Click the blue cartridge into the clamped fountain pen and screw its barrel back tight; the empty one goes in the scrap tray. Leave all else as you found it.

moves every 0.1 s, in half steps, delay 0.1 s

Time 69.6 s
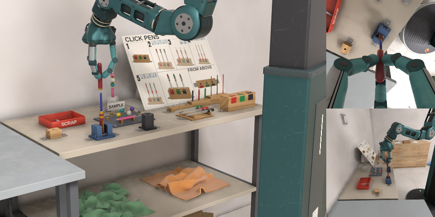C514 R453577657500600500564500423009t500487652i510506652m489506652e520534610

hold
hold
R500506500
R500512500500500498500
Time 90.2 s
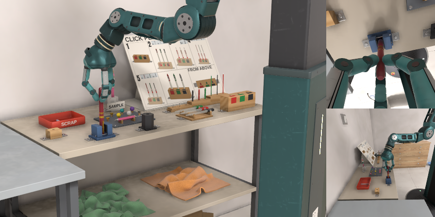C514 R453595657500600500599500490008t500488652i511506651m489506652e522534613

R500498500500500500500i485490490m516489489
Rt500510495i489492493m512492493
Rt500504498i496497498m504497498
Rt500499500i501500500m499500500
Rt500499500
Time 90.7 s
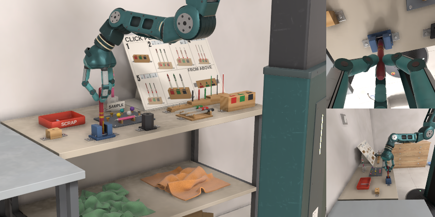C514 R453595657500600500599500490009t500487652i511507652m489507652e522534613

R500500500500492500500t500498500i501501500m499501500
R500500500500454498500t500498499i502501499m498501499
R502500500500412498500
R500500500498388500500t500499500
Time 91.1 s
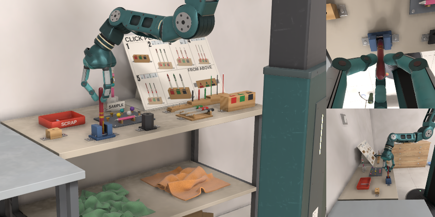C514 R453594657501600501599499511014t500485651i513508651m487508652e521533614

R500500502498384500500t500499500i501500500m499501500
R500500502498384500500t500498501i501501501m499501501
R500500500498384500500
R498500498498382500500t500498501i502501501m499501501
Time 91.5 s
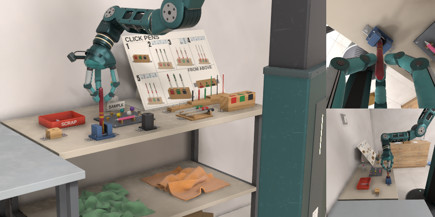C514 R454595657500600501560499580017t500483652i514508651m485509652e513528624

R498498498500382498500
R500498500500384498500
R500498500498384498500
R500500500498384498500
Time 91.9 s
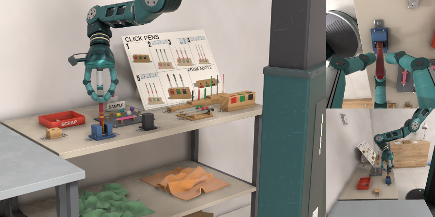C514 R453595657500600501482499598020t500482652i516509652m484509652e500518633

R500498498500382500500
R500498498500382500500
R500500498500382498500
R498500500500384498500
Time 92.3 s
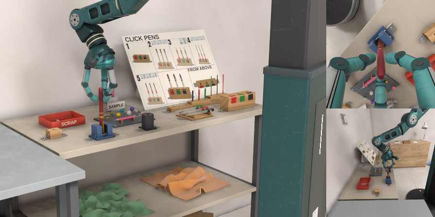C514 R454594657500600500415500553020t500482652i516509652m484509652e489509633

R498500498502384500500
R500500498502384500500
R502500498502384500500
R500500500500382500500
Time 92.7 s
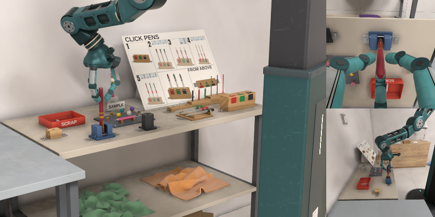C514 R453594657500600500403500474020t500482652i516509652m484509652e491515624

R500500500500382500500
R500500498500382500500
R502502498502384502500
R502502498502384502500
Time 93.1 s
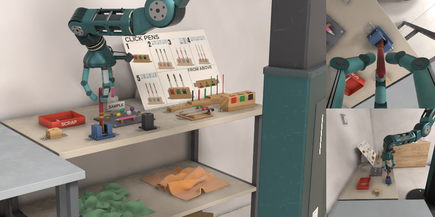C514 R453594657501600499454500411020t500482652i516509652m484509652e502526615

R502500500500392502500
R500498502500428500500
hold
hold
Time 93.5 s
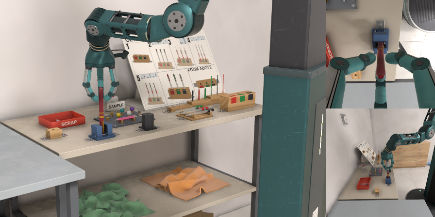C514 R454594657501600500514500401020t500482652i516509652m484509652e514532610

hold
R500502498500500502500t500503500i499499501m502499500
Rt500505500i497498501m504498500
Rt500505500i496498500
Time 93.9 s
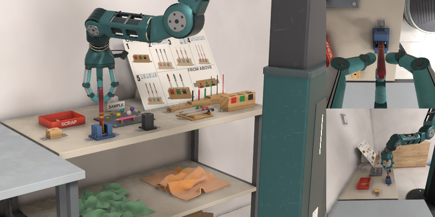C514 R453594657500600500515500401018t500483652i516509652m485509652e515532610

Rt500505500i495497500m504497500
Rt500501500i495497500m505497500
R500502500500508500500t500501499i499499499m501499499
R500502500500544500500t500508496i490494494m510494494
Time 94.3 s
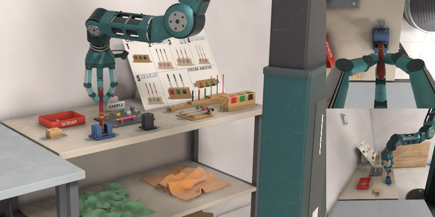C514 R453594657500600500514500401011t500486653i512507654m488507654e515532610

R500502500500586500500t500516491i482489487m518489487
R498500500500608498500t500520489i477487484m524486483
R498500500500612498500
R498498500500612500500m522487484
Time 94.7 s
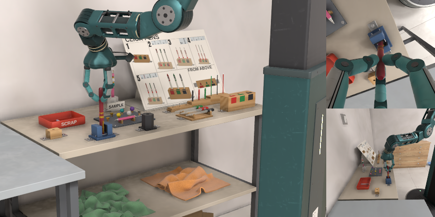C514 R453595657500600500457500410008t500488652i510506652m490506652e507529613

R498498500500612500500
R498498500500612500500
R498498500498614500500
R498498502498614500500
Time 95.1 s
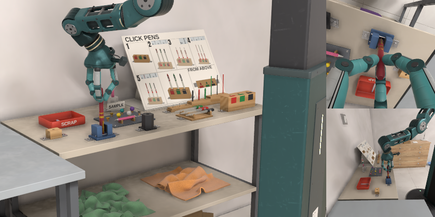C514 R453595656500600501405500468008t500488652i510506652m490506652e494519620

R500498502498612500500
R500498500500612500500
R500498500500612500500
R500498502500614500500
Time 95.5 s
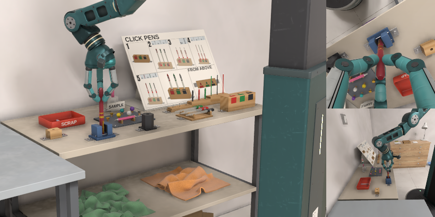C514 R453595656500600501411500545008t500488652i510506652m490506652e488509631

R500498502500614502500
R500498502500612502500
R500498502500612502500
R500500500500612502500
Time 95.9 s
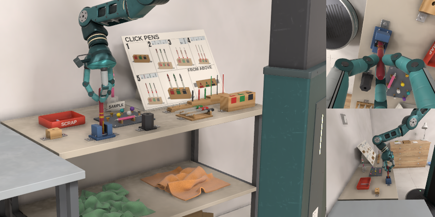C514 R453595657501600500470500595008t500488652i510506652m490506652e494513634

R500500500500612502500
R500498500500612502500
R500498500500612500500
R500500500500612500500
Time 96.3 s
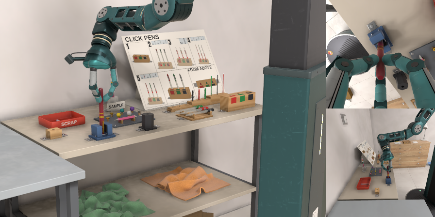C514 R453595657500600500547500588008t500488652i510506652m490506652e507523629

R500500500502614500500
R500498500502614500500
R500498500502612500500
R500500500502610502500
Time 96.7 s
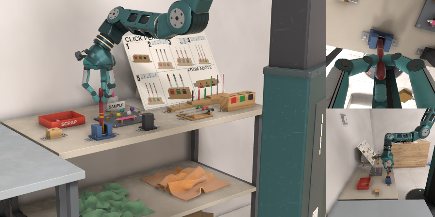C514 R453595657501600500596499528008t500488652i510506652m489506652e518531619

R500500500502604502500i479487485m522486484
R500498500502570502500
R498500498500530502500i480488486m523485484
Rm523485484
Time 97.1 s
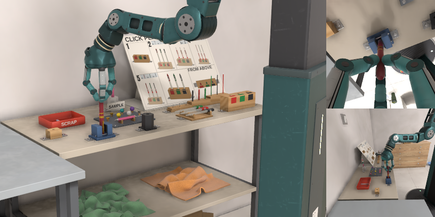C514 R453595657500600500595500470008t500488652i510506651m489506652e523534612

R498500498500502500500m523485484
Rm523485483
Rm523485483
Rt500514492i483490488m519488487
R500500500t500506497i493496496m508495496
Rt500499500i500500501m499500500
Rt500499500i501500500
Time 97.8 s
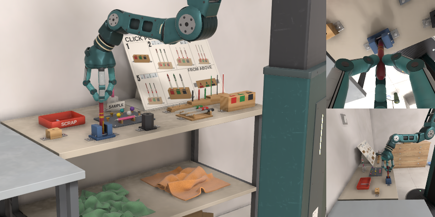C514 R453595657500600500595500469009t500488652i511506652m488507652e523534611

Rt500498500i501501500m499501500
Rt500498500i501501499m499501500
R500498498t500495500i504502500m496502500
R500476498500498498500t500489500i510506500m490506500
R500450500500494498500t500485500i514508500m487508500
R500434500500492500500t500482500i516509500m485509500
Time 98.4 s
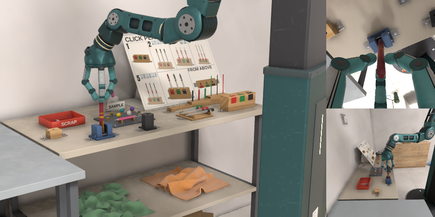C514 R453593656500600500595500469021t500481652i516509652m483510652e523534611

R502432498500492500500t500482500i516509500m484509500
R513432491500492500500t500482500i516509500m484509500
R525434483t500487500i512507500m488507500
R546442471498496498500
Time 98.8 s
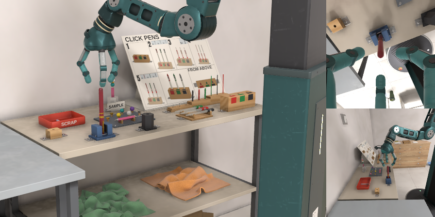C514 R454579656500600501597500474065t500459652i535520652m465520653e523534612

R556450463
R544468470
hold
hold
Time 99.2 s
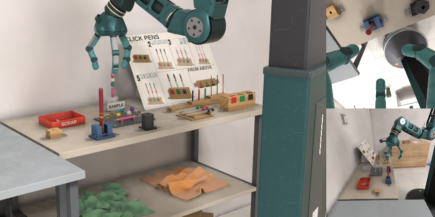C514 R463569650500600500597500476080t500452652i542524652m458524653e529536607

R498502502
R498502502500500500500
R500500500
hold
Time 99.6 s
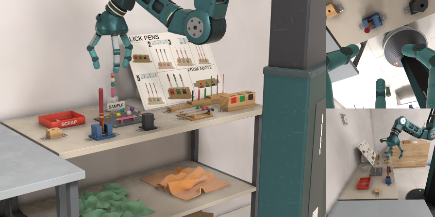C514 R463569650500600500597500476080t500451652i542524652m458524653e529536607

hold
hold
hold
hold
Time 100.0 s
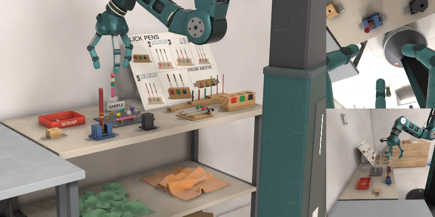C514 R464569649500600500597500476080t500451652i542524652m458524653e529536607

hold
hold
hold
hold
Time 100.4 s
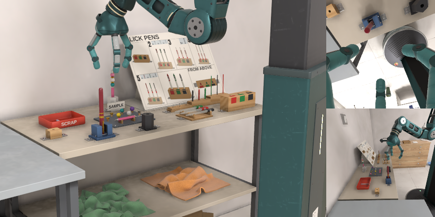C514 R464569649500600500597500476080t500451652i542524652m458524653e529536607

hold
hold
hold
hold
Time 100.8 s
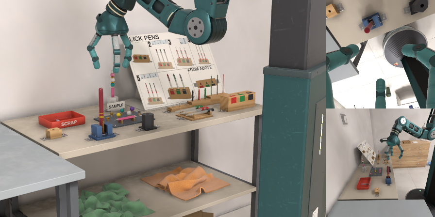C514 R464569649500600500597500476080t500451652i542524652m458524653e529536607

done
